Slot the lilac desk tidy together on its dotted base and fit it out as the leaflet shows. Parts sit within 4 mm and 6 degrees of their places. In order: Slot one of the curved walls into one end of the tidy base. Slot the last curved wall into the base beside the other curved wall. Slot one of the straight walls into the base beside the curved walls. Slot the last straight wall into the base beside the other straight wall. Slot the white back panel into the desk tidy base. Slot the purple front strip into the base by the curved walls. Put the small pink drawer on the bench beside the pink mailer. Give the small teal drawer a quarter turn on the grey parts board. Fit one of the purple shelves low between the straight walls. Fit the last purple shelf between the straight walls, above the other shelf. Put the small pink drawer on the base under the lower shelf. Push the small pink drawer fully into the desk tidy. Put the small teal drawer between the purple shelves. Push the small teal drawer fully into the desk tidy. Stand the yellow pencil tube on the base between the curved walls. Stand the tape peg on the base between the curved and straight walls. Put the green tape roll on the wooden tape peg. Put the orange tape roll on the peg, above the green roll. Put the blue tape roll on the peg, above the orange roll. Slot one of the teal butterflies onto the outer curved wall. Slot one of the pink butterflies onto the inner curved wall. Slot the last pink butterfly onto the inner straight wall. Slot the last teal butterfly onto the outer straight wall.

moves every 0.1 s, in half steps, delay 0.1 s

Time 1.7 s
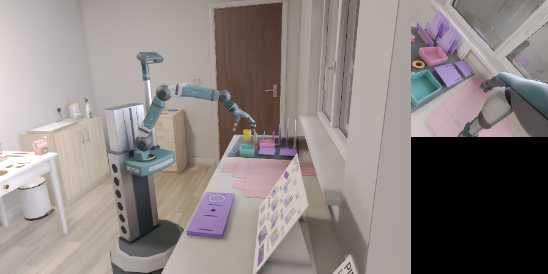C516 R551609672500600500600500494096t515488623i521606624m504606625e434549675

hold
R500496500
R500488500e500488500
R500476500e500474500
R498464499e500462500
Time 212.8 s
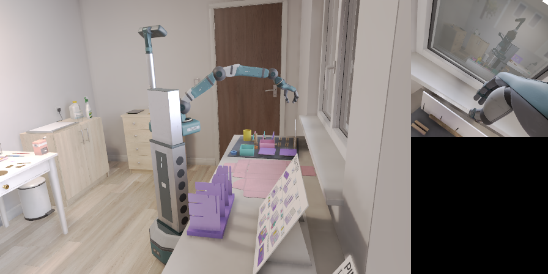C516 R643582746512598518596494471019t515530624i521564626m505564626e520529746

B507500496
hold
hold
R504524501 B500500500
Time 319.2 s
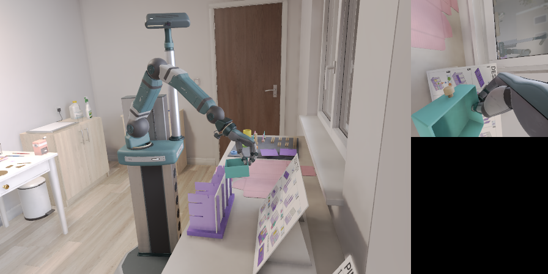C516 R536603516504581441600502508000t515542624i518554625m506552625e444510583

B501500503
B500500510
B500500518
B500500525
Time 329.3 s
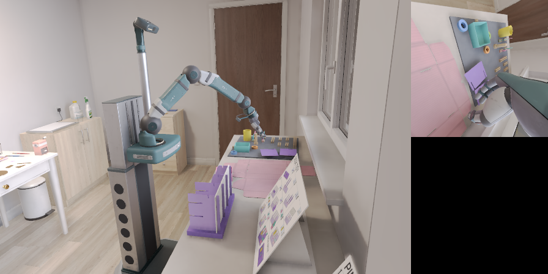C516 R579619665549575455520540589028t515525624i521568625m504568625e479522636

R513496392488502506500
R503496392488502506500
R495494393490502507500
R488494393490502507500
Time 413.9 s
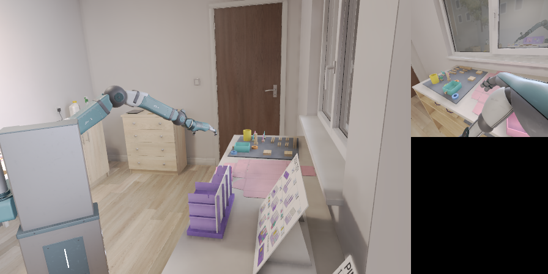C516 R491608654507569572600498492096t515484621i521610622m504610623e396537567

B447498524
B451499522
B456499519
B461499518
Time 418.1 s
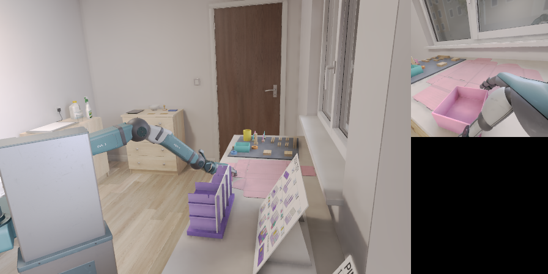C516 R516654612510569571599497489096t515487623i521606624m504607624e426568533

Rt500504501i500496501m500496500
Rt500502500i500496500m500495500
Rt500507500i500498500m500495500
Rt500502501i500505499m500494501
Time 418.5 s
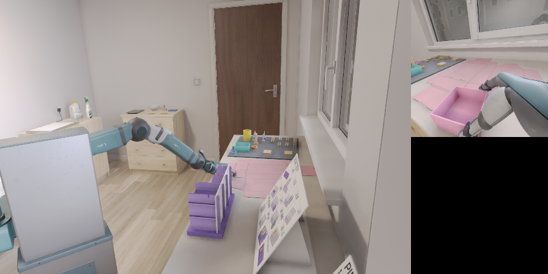C516 R516654612510569572599497489094t516491624i521599626m504602625e426568533

Rm500494500
Rm500495500
Rt500506501i500501500m500499500
Rt500514502i500496501m500499500
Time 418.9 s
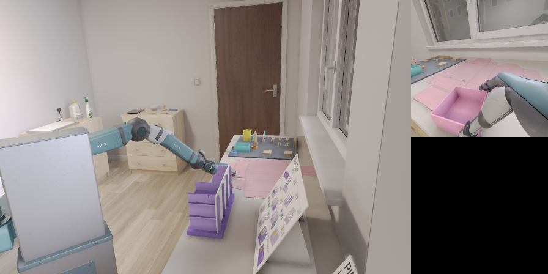C516 R516654612510569571599497489093t516491624i521602626m504597625e426568533

Rt499519502i500492502m500496500
Ri500492502m500492500
Ri500491502m500490500
hold
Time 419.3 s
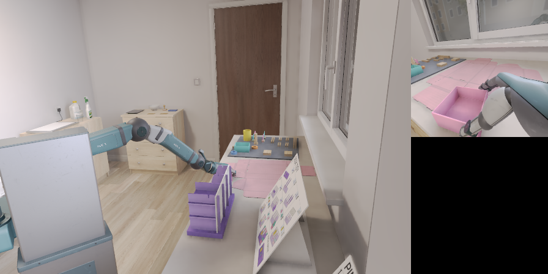C516 R516654612510569572599497489087t515497625i521599626m504598625e426568533

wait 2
R500486500
R500472500
R500466500
R500470500
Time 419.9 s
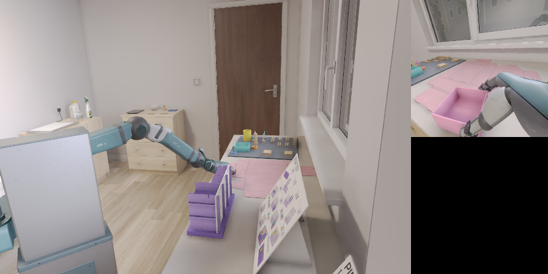C516 R516651612510569572599497489086t515497625i521599626m504598625e426565532

R500482500
hold
Rt501514502
hold
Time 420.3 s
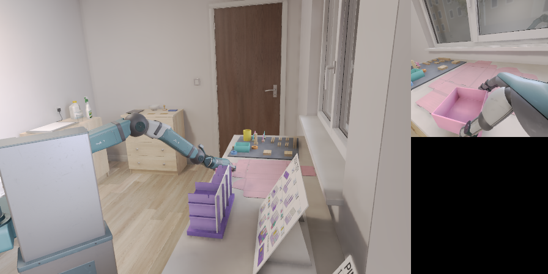C516 R516647611510569571599497489086t515497625i521599626m504598625e425562532

R497496498
R486482488
R474464474
R465446460500500497500
R456432452
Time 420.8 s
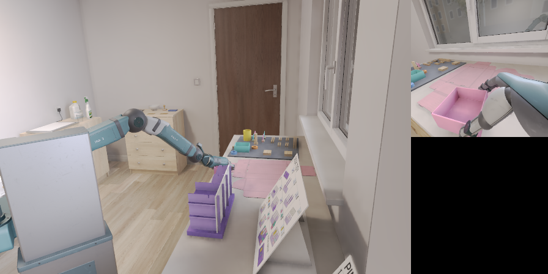C516 R513643609510569571599497489087t515497625i521599626m504598625e424556530

R451428448500500497500
R449428447500500497500
R449428447497500498500
R448426449497500498500
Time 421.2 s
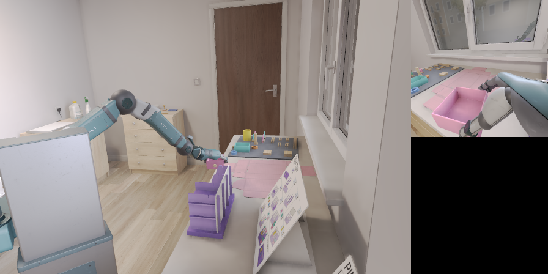C516 R503628597512569571599494489087t516497625i521599626m504598625e416535523

R448426449
R448428449500500497500
R448428449500500497500
R449428447500500497500
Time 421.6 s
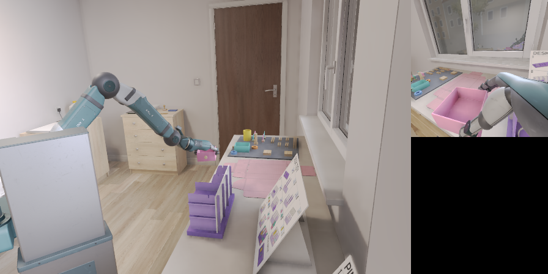C516 R492612585515569571599491488087t516497625i521599626m504598625e405518514

R449426447498502499500i499494501
R451430451498502499500
R462444461
R471458472498500499500
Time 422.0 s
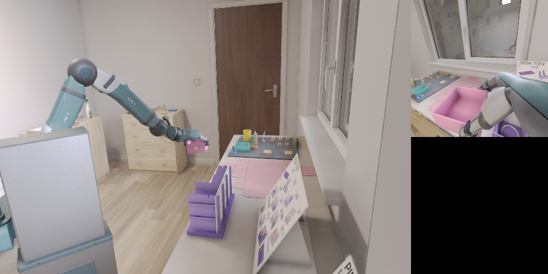C516 R481597574517569570599489487086t516497625i521599626m504598625e390506503

R485478487
R495494497
R500500500
hold
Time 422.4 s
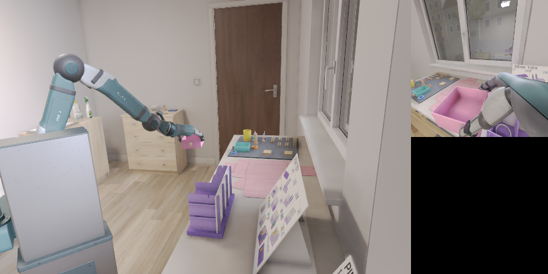C516 R477591570518569570598489487086t516497625i520599626m504598625e384503498

hold
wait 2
R500498500t499514502m501491501
hold
hold
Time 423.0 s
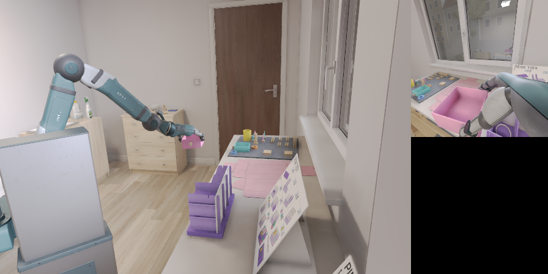C516 R477591570517570570598489487087t515497625i521599626m504598625e384503498

hold
hold
B506500496
B515500488
B526500479
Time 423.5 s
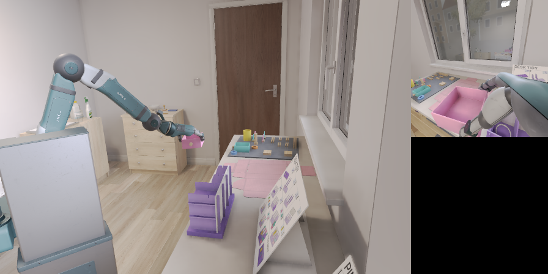C516 R478591570518569570598489486087t515496625i521599626m504598626e383502499

B536499471
R500500500 B545499464
B552498459
R502500501 B558498453
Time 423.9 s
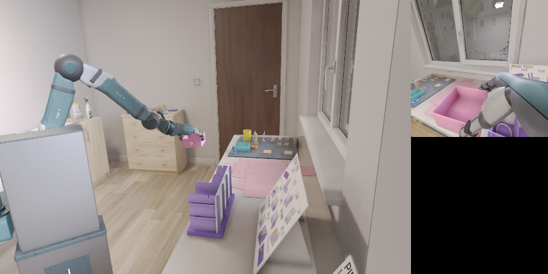C516 R478591573523570568597489479087t515496625i521599626m504598626e378502510

B563497450
R500500500500500500500 B565497449
R501500498 B566497448
B565497449
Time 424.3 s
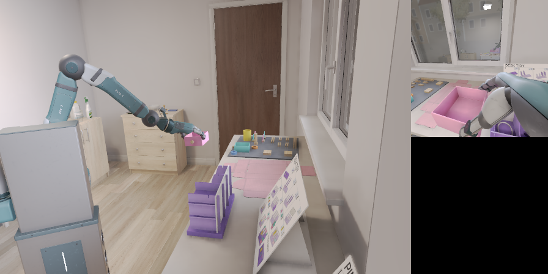C516 R480591579534570563592489464087t515496625i521599626m504598626e372503532

B563497450
B558497454
R500500500 B551498460
B544498467
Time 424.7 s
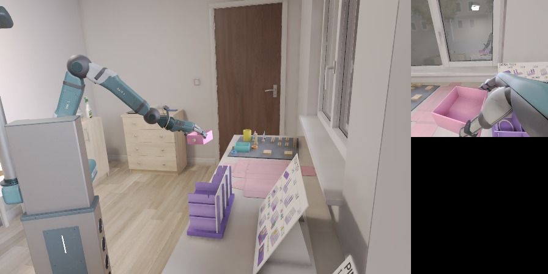C516 R483591585543570557586488450087t515496625i521599626m504598626e369503555

B535499473
B525499481
B514499490
R500500497 B505499496
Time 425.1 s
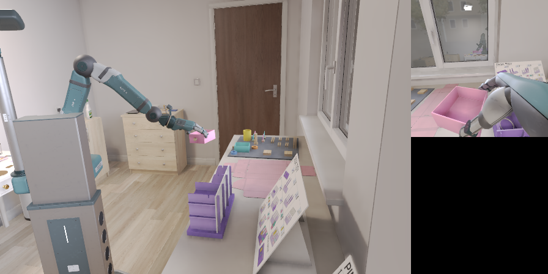C516 R485591589548570554581488443087t515496625i521599626m504598626e369503568

B504499493
B508499484
R499500504 B513499476
R500500503 B518499469
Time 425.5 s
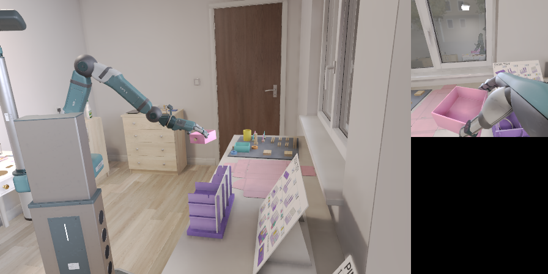C516 R485591587549570552579489440087t515496625i521599626m504598626e369503570

B523499461
B527498454
B531498447
R500500500 B535498443
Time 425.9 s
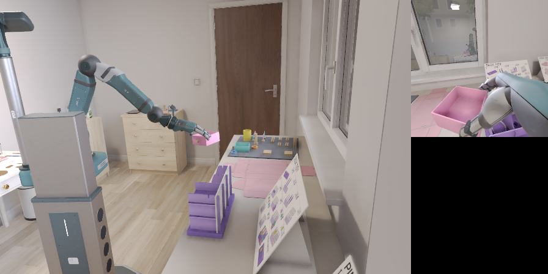C516 R489591578555570546572489431087t515496625i521599626m504598626e371503576

B539498436
R500500500t499513501m500491500 B541497430
R501500498 B542497425
B544497424
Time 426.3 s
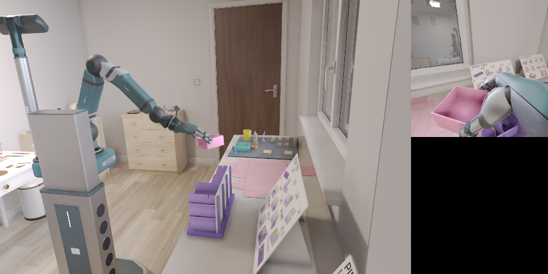C516 R492591566563570534556488418087t515497625i521599626m504598626e376503586

B546496422
B546496420
B545496421
B545496422
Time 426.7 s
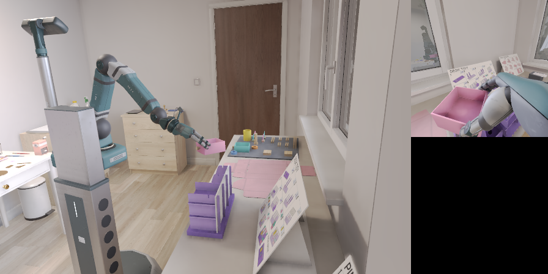C516 R492591550569570520538488408086t515496625i521598626m504598626e384503597

B544496424
B542496428
B540497433
B537497438
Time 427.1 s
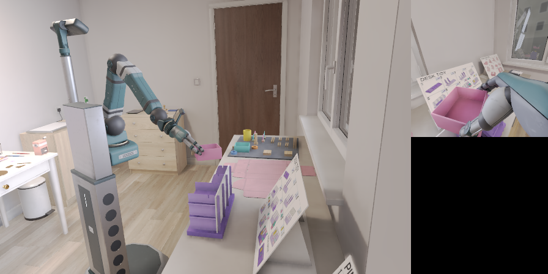C516 R487591532572570500512488401086t515496625i521598626m504598626e394503604

B534497442
B530498449
R500500500 B526498458
B522499465
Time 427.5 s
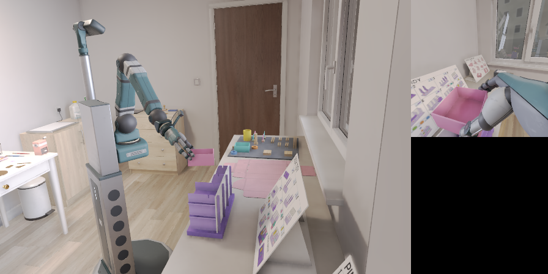C516 R481591520570570487493488401086t515496625i521598626m504598626e404503609

B517499474
B513499480
B508499487
R502500501
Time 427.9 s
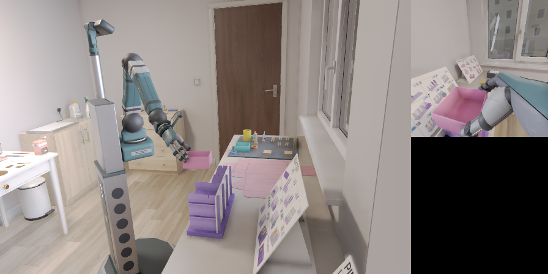C516 R478591515569570480484489402086t515496625i521598626m504598626e409503610

Rt501513502i500494502
hold
hold
hold
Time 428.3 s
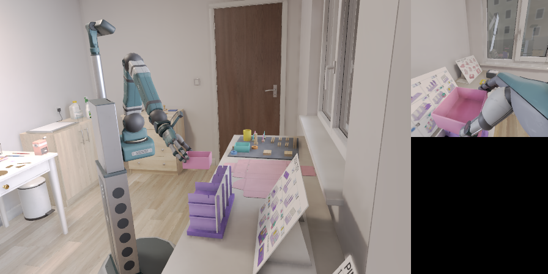C516 R478591515569570480483489402087t515496625i521599626m504598626e410503611

hold
hold
hold
hold
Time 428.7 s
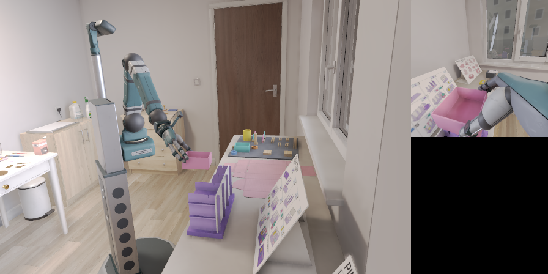C516 R478591514569570480483489402087t515496625i521599626m504597626e410503610

R476512500500504500500
R451526500502508501500
R432540499504512501500
R423556497504514501500
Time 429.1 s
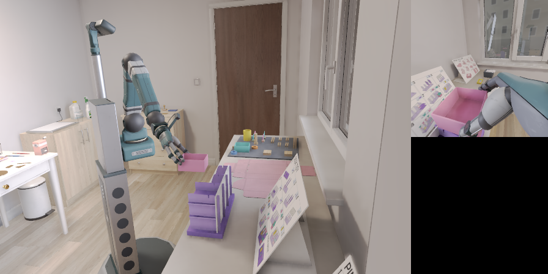C516 R472594514568570478480489403087t516496625i521598626m504597626e409502610

R426574497502514501500
R436586496502512501500
R453594496502510501500
R470600498502506501500
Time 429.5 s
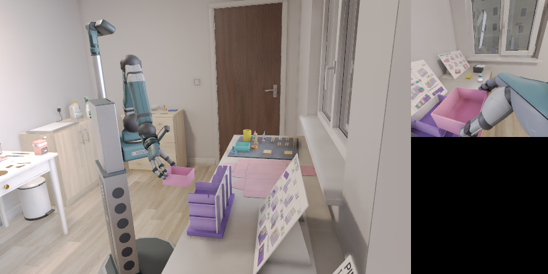C516 R457609514565571473470491405087t516496625i521598626m504597626e409505603

R483606500
R493606500
R498604499
R504598498
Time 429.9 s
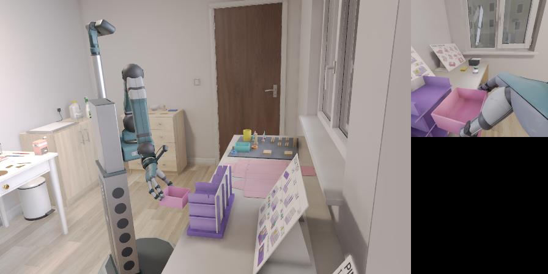C516 R453632513564571472468492406087t516496625i521599626m504597626e414517586

R519570494502498497500
R532538493501498496500
R523514495500498497500
hold
